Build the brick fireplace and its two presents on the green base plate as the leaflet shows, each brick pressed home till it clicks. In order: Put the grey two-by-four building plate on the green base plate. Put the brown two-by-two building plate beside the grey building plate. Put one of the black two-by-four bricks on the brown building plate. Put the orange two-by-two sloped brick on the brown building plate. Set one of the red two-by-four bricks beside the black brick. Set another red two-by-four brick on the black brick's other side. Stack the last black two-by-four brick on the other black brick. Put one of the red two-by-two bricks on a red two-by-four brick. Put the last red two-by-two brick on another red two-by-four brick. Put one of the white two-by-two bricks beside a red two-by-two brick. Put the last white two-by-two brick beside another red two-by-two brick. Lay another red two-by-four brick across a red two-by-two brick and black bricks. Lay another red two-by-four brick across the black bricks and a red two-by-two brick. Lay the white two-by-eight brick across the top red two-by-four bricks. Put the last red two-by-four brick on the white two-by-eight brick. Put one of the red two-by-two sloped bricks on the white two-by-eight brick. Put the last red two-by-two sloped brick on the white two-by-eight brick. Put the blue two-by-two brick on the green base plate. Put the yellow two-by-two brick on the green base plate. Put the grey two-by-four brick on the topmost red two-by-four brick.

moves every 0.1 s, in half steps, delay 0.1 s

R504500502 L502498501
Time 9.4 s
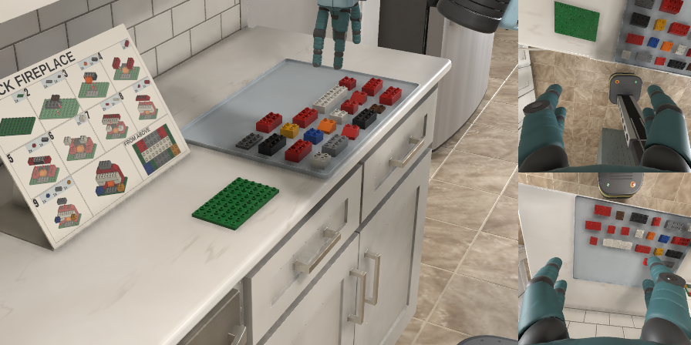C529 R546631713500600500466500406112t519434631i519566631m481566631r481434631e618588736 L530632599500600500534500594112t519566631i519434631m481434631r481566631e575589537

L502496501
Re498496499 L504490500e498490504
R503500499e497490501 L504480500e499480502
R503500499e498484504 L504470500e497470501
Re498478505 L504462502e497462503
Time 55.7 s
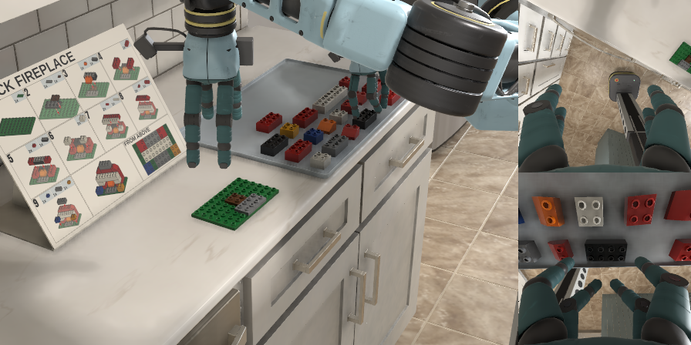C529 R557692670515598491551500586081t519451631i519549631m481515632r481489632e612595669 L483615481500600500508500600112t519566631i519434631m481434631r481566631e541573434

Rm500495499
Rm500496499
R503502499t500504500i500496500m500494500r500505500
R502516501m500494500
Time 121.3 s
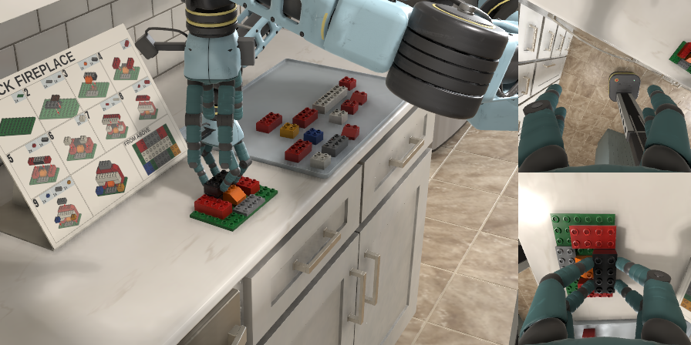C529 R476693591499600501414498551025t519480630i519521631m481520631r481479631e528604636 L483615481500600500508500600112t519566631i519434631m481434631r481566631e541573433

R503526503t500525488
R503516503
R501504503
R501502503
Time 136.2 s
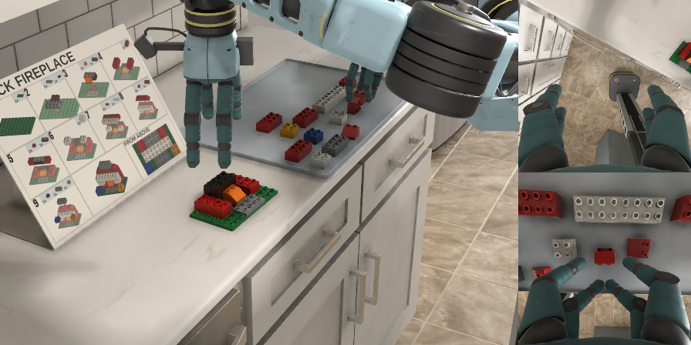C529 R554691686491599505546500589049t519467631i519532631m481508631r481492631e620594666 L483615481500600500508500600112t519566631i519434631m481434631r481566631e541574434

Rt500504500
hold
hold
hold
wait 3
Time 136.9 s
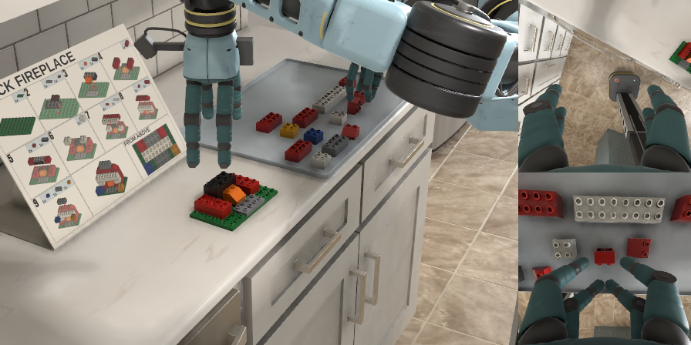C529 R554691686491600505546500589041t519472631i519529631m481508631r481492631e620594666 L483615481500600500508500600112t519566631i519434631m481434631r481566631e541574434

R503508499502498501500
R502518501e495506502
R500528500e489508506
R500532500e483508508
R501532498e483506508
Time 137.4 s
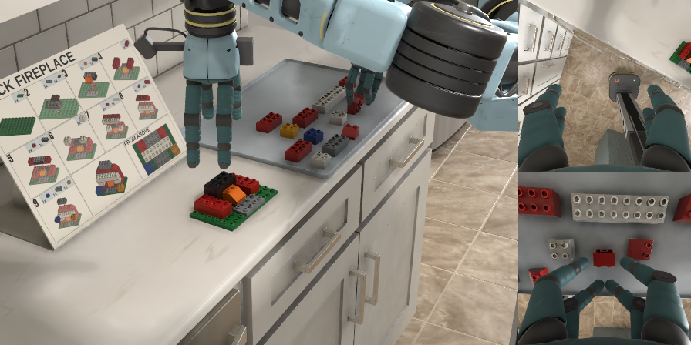C529 R553694686491599505546500589041t519472631i519529631m481508631r481492631e619595666 L483615481500600500508500600112t519566631i519434631m481434631r481566631e541574434

R503526499
R503518497
R503510499
hold
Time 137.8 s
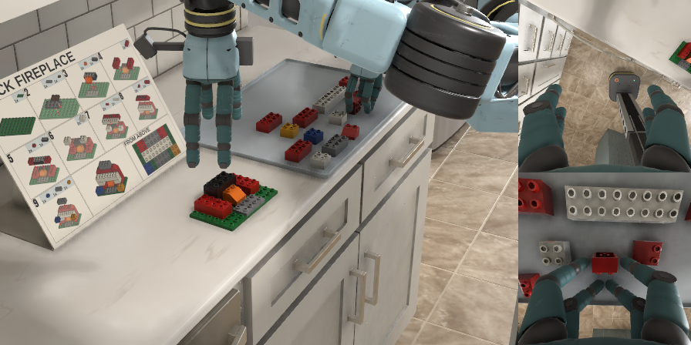C529 R553699686491599505546500589041t519472631i519529631m481508631r481492631e616596668 L483615482500600500508500600112t519566631i519434631m481434631r481566631e541574434

hold
hold
Rt500505500i500495500m500496500r500504500
hold
Rt500505500i500495500
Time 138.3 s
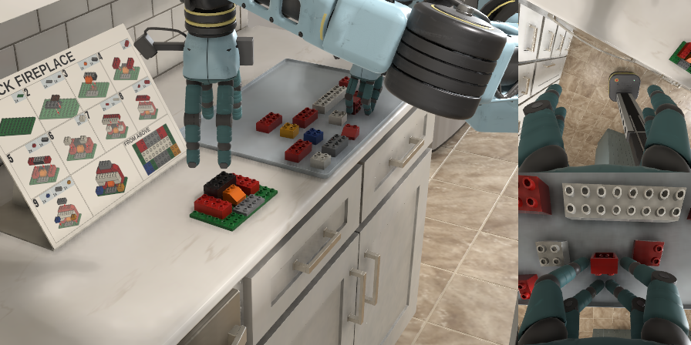C529 R553700686491599505546500589039t519472631i519528631m481508631r481492631e616596668 L483615481500600500508500600112t519566631i519434631m481434631r481566631e541574434

Rt500505500i500495500m500497500
Rt500505500i500495500
Rt500501500i500499500m500498499r500502499
Rt500504498i500492498m500492496r500509496
Rt500509497i500485495m500485492r500515493
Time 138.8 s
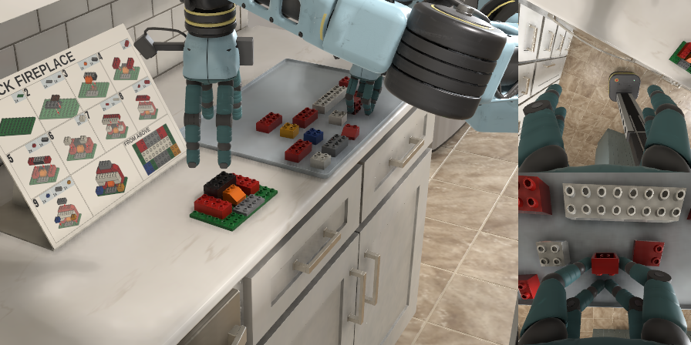C529 R553700686491599505546500589029t519478632i519523632m481507632r481493632e616596668 L483615481500600500508500600112t519566631i519434631m481434631r481566631e541574434

Rt500512496i500481493m500481490r500519490
hold
hold
R501486498
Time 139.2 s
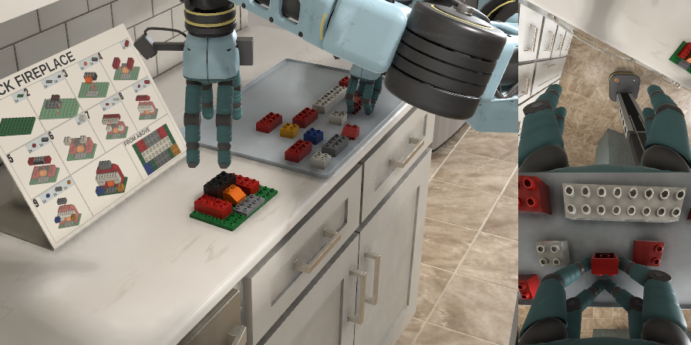C529 R553700686491599505546500589026t519479631i519522631m481505631r481495631e616596668 L483615482500600500508500600112t519566631i519434631m481434631r481566631e541574434

R503476499500502500500
R503468499497512497500
R503468499493526490500
R499468497489540484500
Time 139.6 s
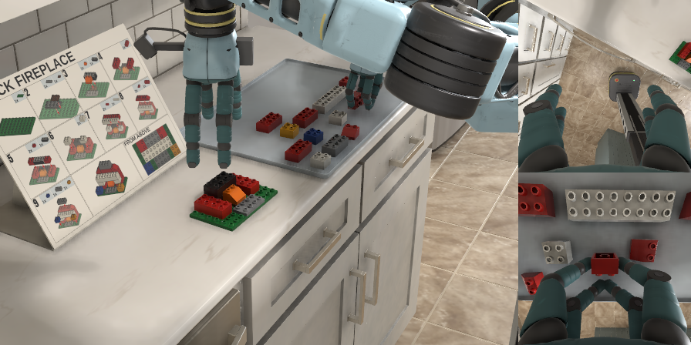C529 R554696686492600505549500587026t519479631i519522631m481505631r481495631e617596667 L483615481500600500508500600112t519566631i519434631m481434631r481566631e541574434

R498470499485552480500
R496472498482558481500
R498476499480562480500e472512509
R499480497478562481500
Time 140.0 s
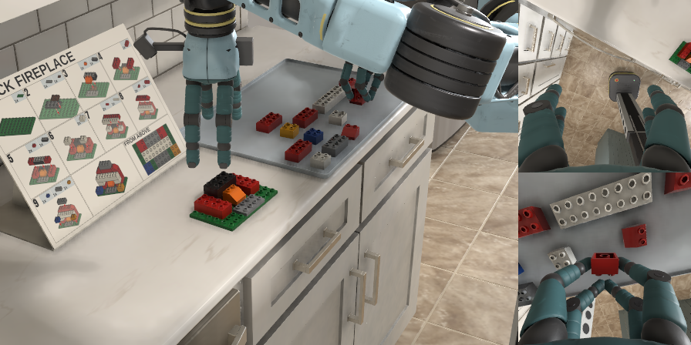C529 R553691686503600496573500569026t519479631i519522631m481505631r481495631e614595669 L483616482500600500508500600112t519566631i519434631m481434631r481566631e541574434

R501482498475562482500
R499486497473562486500
R499490497474562489500
R499494497473562492500
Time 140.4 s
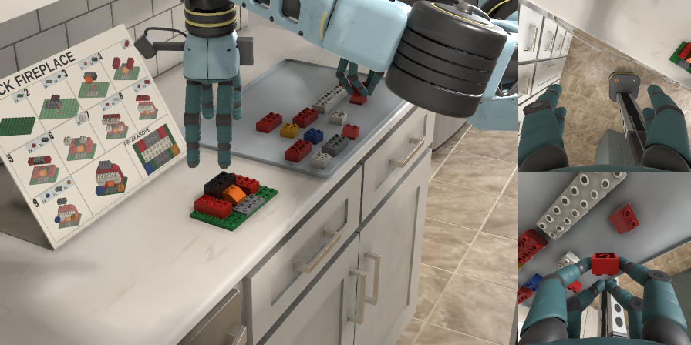C529 R553688686508598479593500537026t519479631i519521631m481505631r481495631e610597670 L483615482500600500508500600112t519566631i519434631m481434631r481566631e541574433

R503496499472562494500
R502498501473562497500e498510499
R504498502472562499500
R505500502472562503500
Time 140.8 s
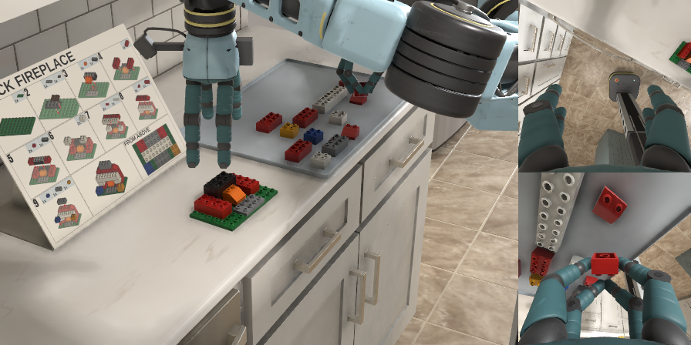C529 R553688685500592462600500501026t519479631i519521631m481505631r481495631e608597671 L483616482500600500508500600112t519566631i519434631m481434631r481566631e541574433

R506500501472562505500
R506500501473562508500
R504500500474562510500
R507500499475562513500e540518483
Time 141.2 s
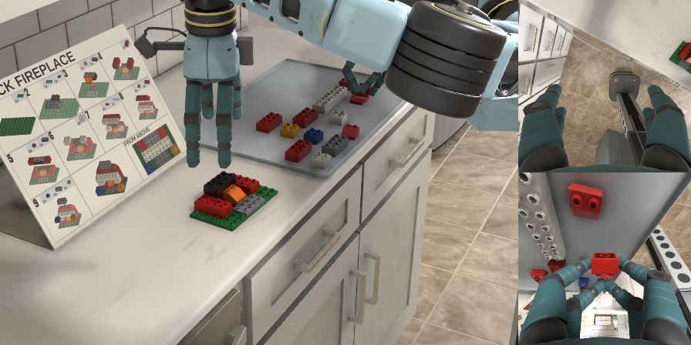C529 R553688685481585450594500465026t519479631i519521631m481505631r481495631e610599670 L483615482500600500508500600112t519566631i519434631m481434631r481566631e541574434

R505500498476562515500
R506500496477562518500
R506502496478562519500
R505502493481562522500
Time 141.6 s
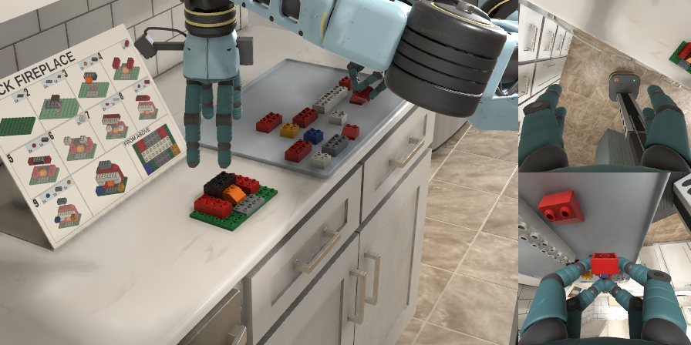C529 R553688685456575450575500433026t519479631i519521631m481505631r481495631e617602667 L483615482500600500508500600112t519566631i519434631m481434631r481566631e541573434

R505504493483562523500e571534448
R505508493484562526500
R505510493487560525500
R503510493489554524500
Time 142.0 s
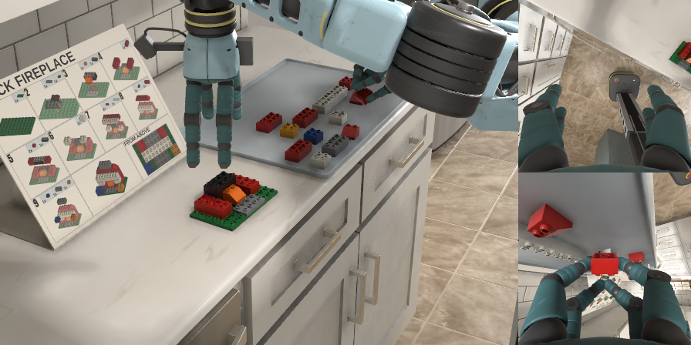C529 R553689685430562464546500411026t519479631i519521631m481505631r481495631e629607659 L483615482500600500508500600112t519566631i519434631m481434631r481566631e541574434

R503510493493548521500
R502514495496538518500
R502518495496528514500
R502520496e505520483
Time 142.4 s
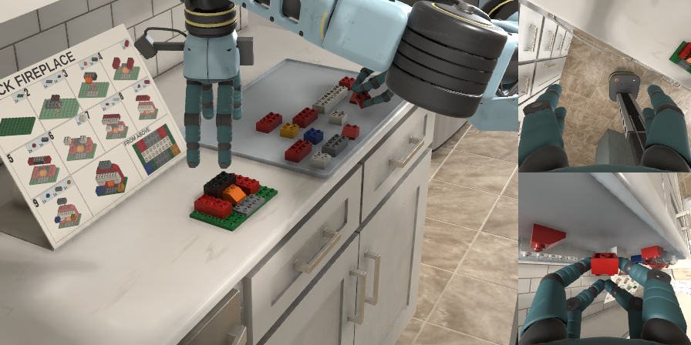C529 R552691684416552483520500402026t519479631i519521631m481505631r481495631e637614649 L483615481500600500508500600112t519566631i519434631m481434631r481566631e541574434

R502522496e496510498
R503522499e494504504
R503520499
R504514500
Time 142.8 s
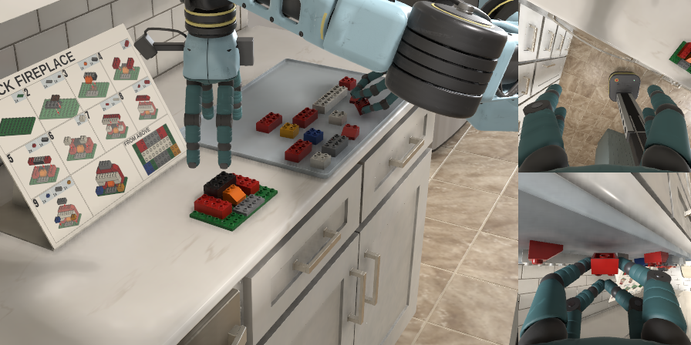C529 R552695684414550486516500401026t519479631i519521631m481505631r481495631e637617647 L483616481500600500508500600112t519566631i519434631m481434631r481566631e541574434

R508510501
R509506500
R509504500
hold
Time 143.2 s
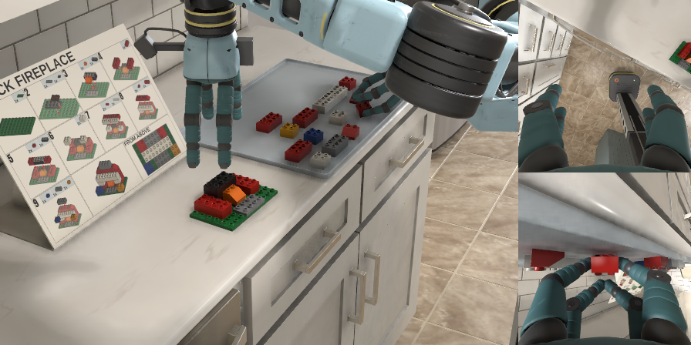C529 R553696684414550486516500401026t518479631i519521631m481505631r481495631e636618647 L483615481500600500508500600112t519566631i519434631m481434631r481566631e541574434

hold
hold
Rt500492500i500505500
hold
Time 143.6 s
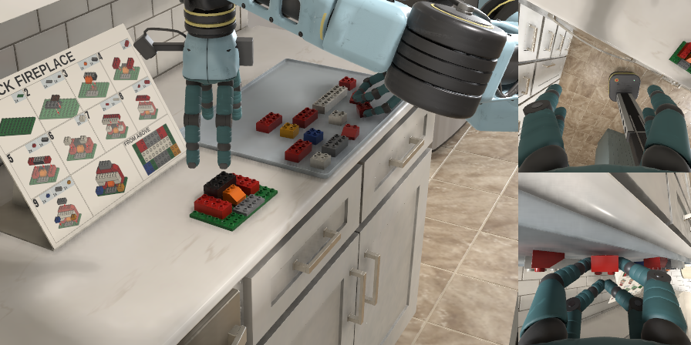C529 R553697684414550486516500401026t518479631i519522631m481505631r481495631e636619647 L483616481500600500508500600112t519566631i519434631m481434631r481566631e541574434

Ri500505500
Rt500492500i500506500r500518490
Rt500495500i500506500
Rt500498500
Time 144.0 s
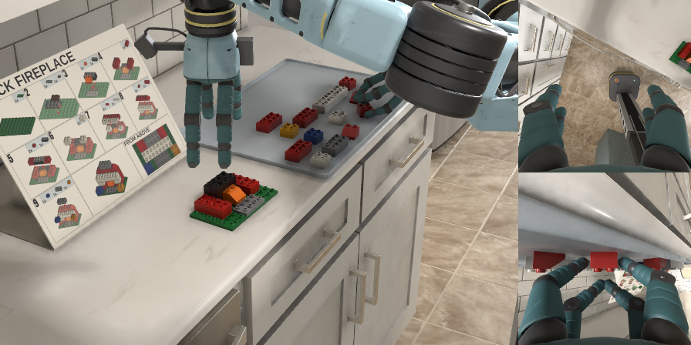C529 R554697684414550486516500401042t518469631i519527631m481505631r481495631e637619647 L483615481500600500508500600112t519566631i519434631m481434631r481566631e541574434

hold
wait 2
R502488501
R502476501501502498500
R502466501504502486500
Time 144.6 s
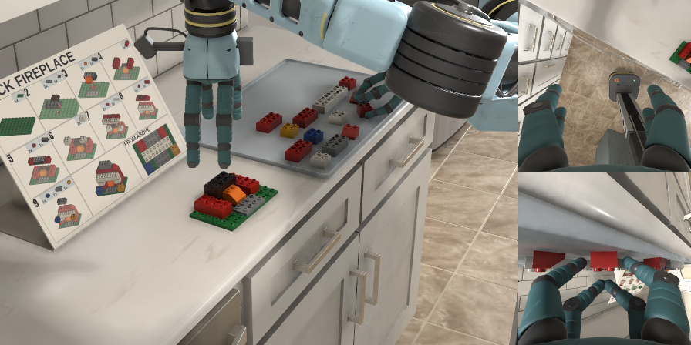C529 R554696684414550486516500401046t518468631i519531631m481505631r481495631e637618647 L483615481500600500508500600112t519566631i519434631m481434631r481566631e541574434

R500464500507500470500
R492464499508500453500
R484468497509500440500
R478478495509500436500
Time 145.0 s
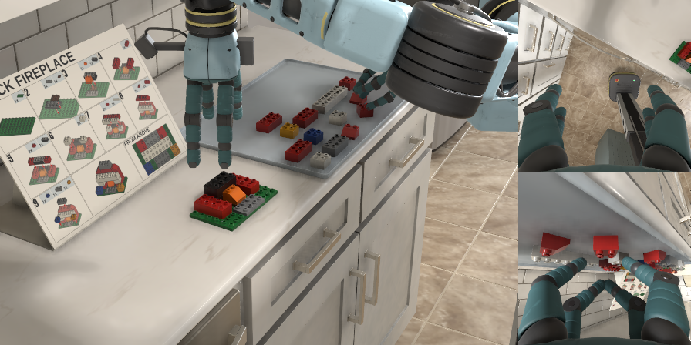C529 R554691685423562489515500401046t518469631i519531631m481505631r481495631e637605652 L483615481500600500508500600112t519566631i519434631m481434631r481566631e541574434

R478490490509498436500
R482498487508498442500e364388560
R488502488507500449500
R492502492507500455500
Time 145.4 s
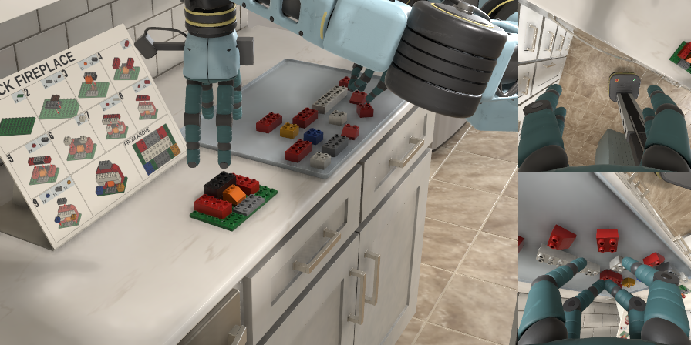C529 R551688685451587493515500401046t518469631i519531631m481505631r481495631e619580665 L483616482500600500508500600112t519566631i519434631m481434631r481566631e541574434

R494500493507500459500
R492500494505500459500
R490500493506500457500
R491500496507500459500
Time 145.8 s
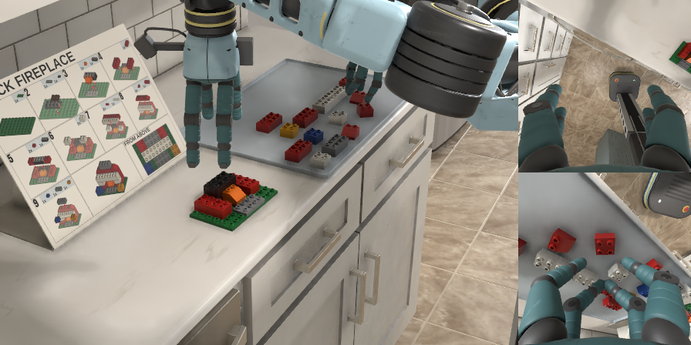C529 R550689684475597496515500401046t518469631i519531631m481505631r481495631e599570669 L483615481500600500508500600112t519566631i519434631m481434631r481566631e541574433

R493500497506500466500
R496498498504500476500
R500498500503500484500
hold
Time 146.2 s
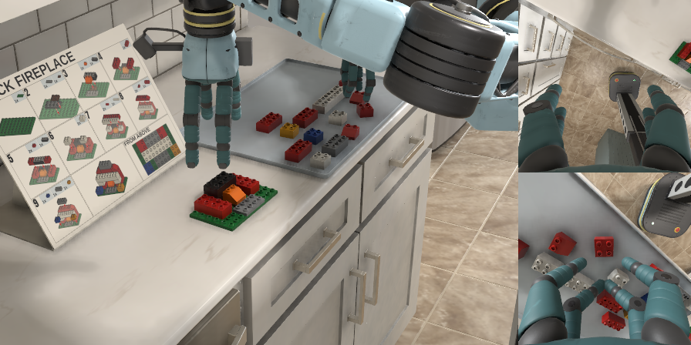C529 R549689684496600499515500401046t518469631i519531631m481505631r481495631e587568669 L482616481500600500508500600112t519566631i519434631m481434631r481566631e541574433

hold
hold
hold
R504494500499500506500
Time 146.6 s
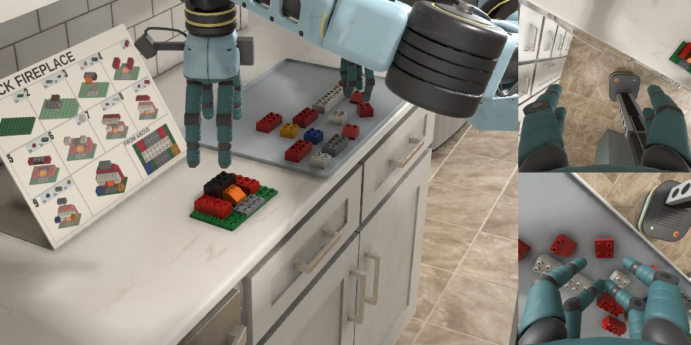C529 R549689684500600500515500401046t518469631i519531631m481505631r481495631e586569669 L483615481500600500508500600112t519566631i519434631m481434631r481566631e541574433

R509492500498500514500
R513498499496500524500
R515508500496500529500
R511518500497500523500
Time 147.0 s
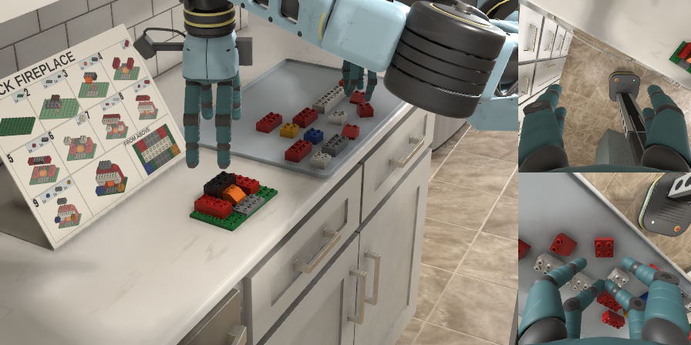C529 R550689684491600498515500401046t518469631i519531631m481505631r481495631e589567669 L483616481501600500508500600112t519566631i519434631m481434631r481566631e541574433

R506520501499500513500
R503514499
hold
hold
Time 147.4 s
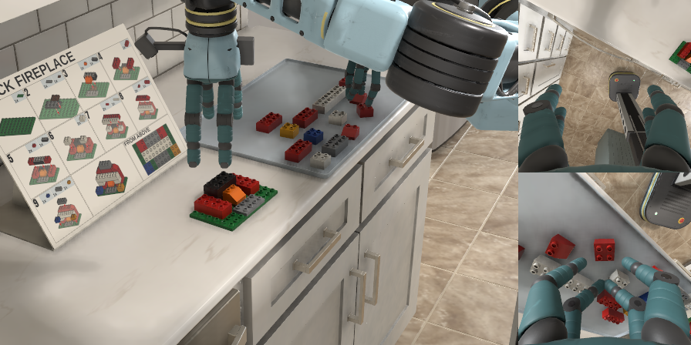C529 R550692684483599497516500401046t518469631i519531631m481505631r481495631e593570669 L483615482500600500508500600112t519566631i519434631m481434631r481566631e541573434

hold
hold
hold
hold
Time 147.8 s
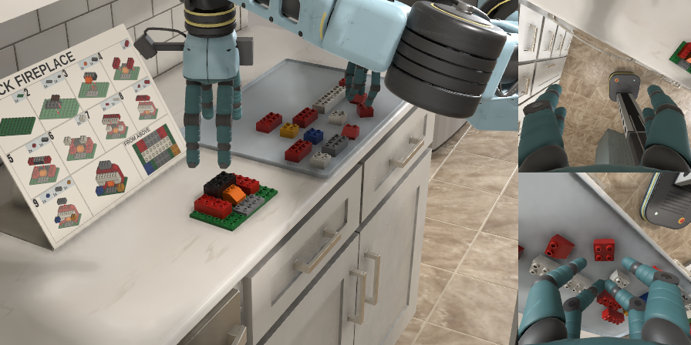C529 R550692684483599497516500401046t518469631i519531631m481505631r481495631e593570669 L483615481500600500508500600112t519566631i519434631m481434631r481566631e541574433

R502500501
hold
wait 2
R503506499499498502500
R504516500
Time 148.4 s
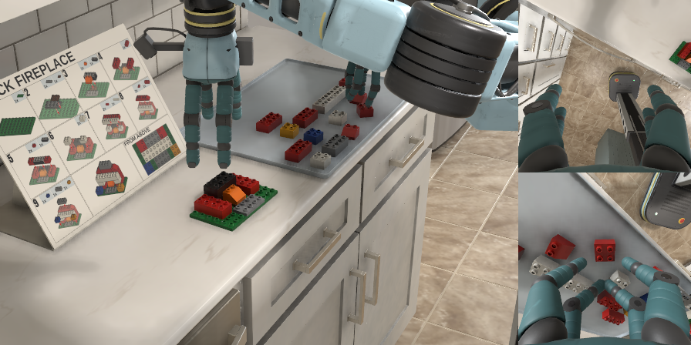C529 R550692684483599497516500401046t518469631i519531631m481505631r481495631e593570669 L483615482500600500508500600112t519566631i519434631m481434631r481566631e541574434

R504524500
R503526499500498500500
R501524498
R500518500
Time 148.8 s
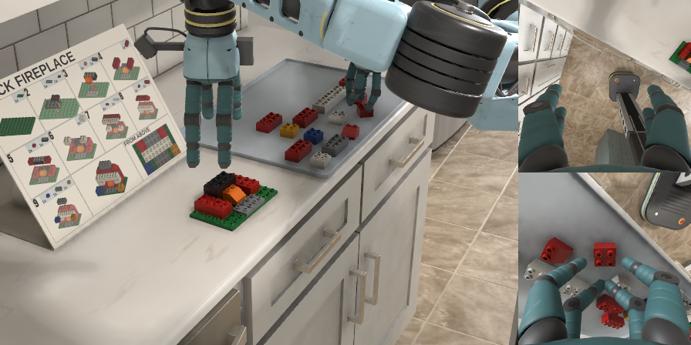C529 R551695684483598497517499401046t518469631i519531631m481505631r481495631e593574671 L483615481500600500508500600112t519566631i519434631m481434631r481566631e541574433

R503512499
R503506499
R503502499
hold
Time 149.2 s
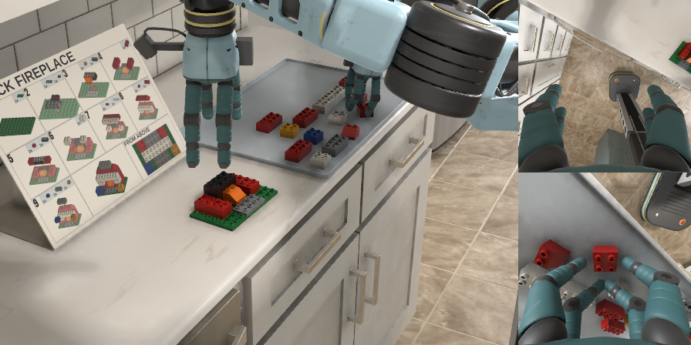C529 R551698684483598497517500401046t518469631i519531631m481505631r481495631e592576671 L483615482500600500508500600112t519566631i519434631m481434631r481566631e541574434

hold
Rt500504500i500496500m500499500r500501500
Rm500499500
Rt500505500i500495500m500500499r500501500
Rt500504500i500496500m500499499r500501499
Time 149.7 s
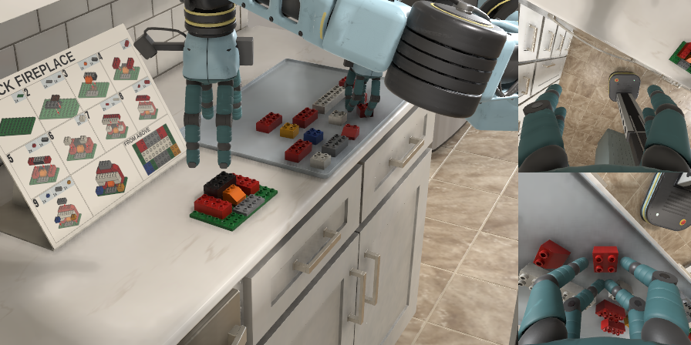C529 R551698684483598497517500401040t518472631i519528631m481507632r481493632e592576671 L483615481500600500508500600112t519566631i519434631m481434631r481566631e541574434

Rt500504500i500496500
Rt500504500i500496500
Rt500504500i500496500
Rt500504500i500496500r500502499
Rt500499500i500499500
Rt500503499i500494499m500492497r500507497
Rt500508497i500487496m500486493r500514493
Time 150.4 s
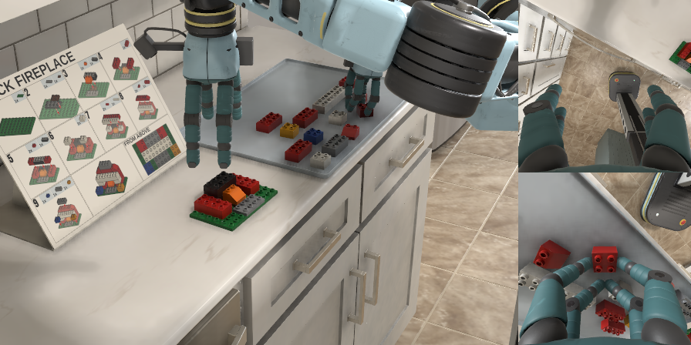C529 R551698684483598497517500401030t518477631i519523631m481507631r481493631e592576671 L483615481500600500508500600112t519566631i519434631m481434631r481566631e541574434

Rt500512496i500482494m500481490r500518490
hold
Rr500518491
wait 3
Re511506500
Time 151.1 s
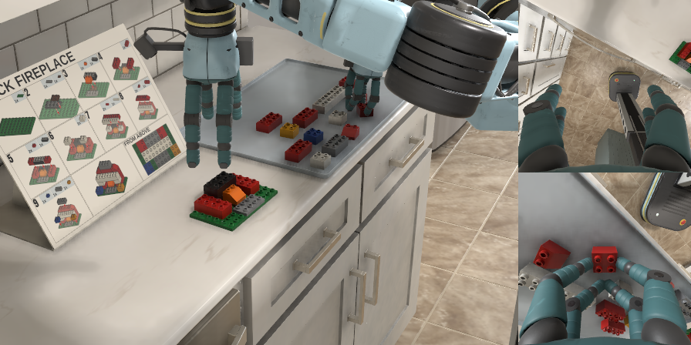C529 R551698684483598497517500401026t518479630i519521631m481505631r481495631e592576671 L483615481500600500508500600112t519566631i519434631m481434631r481566631e541574434

Re517510501
R503494499
R503484499
R499466493
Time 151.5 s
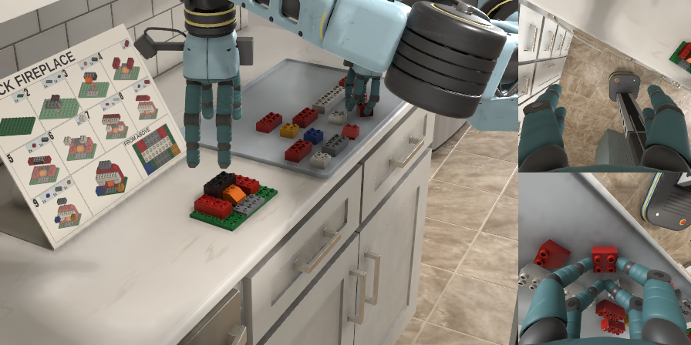C529 R551698684483598497517500401026t518479630i519521631m481505631r481495631e594577671 L483615482500600500508500600112t519566631i519434631m481434631r481566631e541574434

R487444481500498500500e510458487
R470430458500494500500e505450483
R448430429500488500500
R430440401500484500500
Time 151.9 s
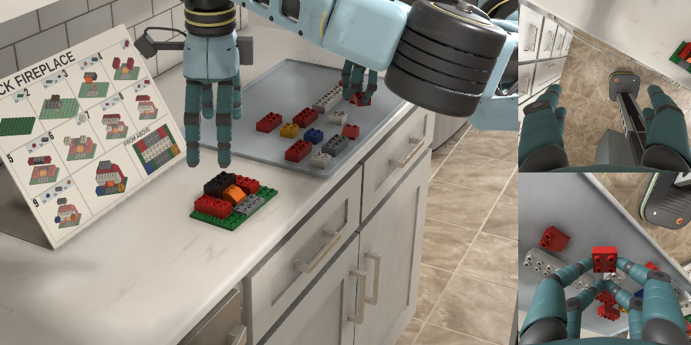C529 R547689680483598497519500402026t518479630i519521631m481505631r481495631e595571669 L483615482500600500508500600112t519566631i519434631m481434631r481566631e541573434

R416452384500478500500e471486496
R410464377499476502500e477516507
R409474374497472501500e477546518
R408480376497470501500
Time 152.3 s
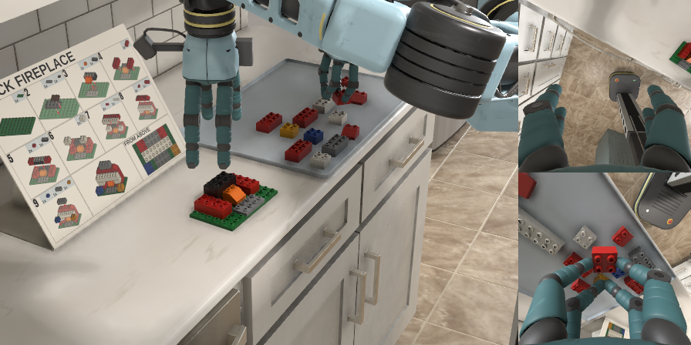C529 R533681661484599495531500405026t518479630i519521631m481505631r481495631e591567668 L483616481500600500508500600112t519566631i519434631m481434631r481566631e541574434

R407486374497468501500
R406488375499468502500
R407490380499468502500e482744505
R408490382499468502500
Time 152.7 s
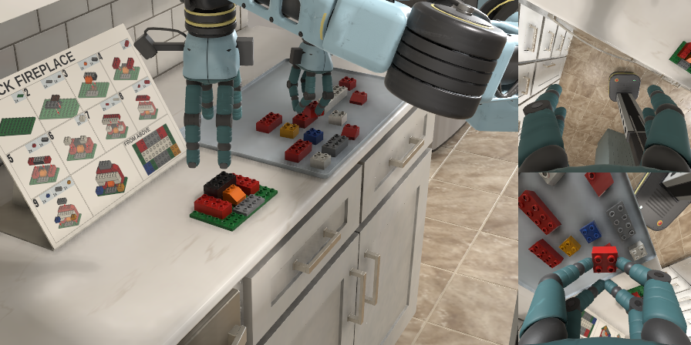C529 R517679639486599491549499413026t518479630i519521631m481505631r481495631e587585673 L483615481500600500508500600112t519566631i519434631m481434631r481566631e541574433

R405492375499466502500
R403494367499464502500
R404496366501464503500
R405498368501466503500
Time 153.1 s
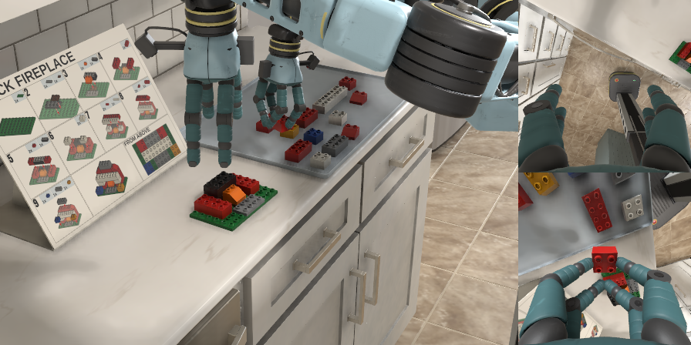C529 R501678620488598487564498424026t518479630i519521631m481505631r481495631e577624666 L483615482500600500508500600112t519566631i519434631m481434631r481566631e541574434

R407500369501468503500
R407500374499470502500
R410504377499472502500
R416508384501474503500
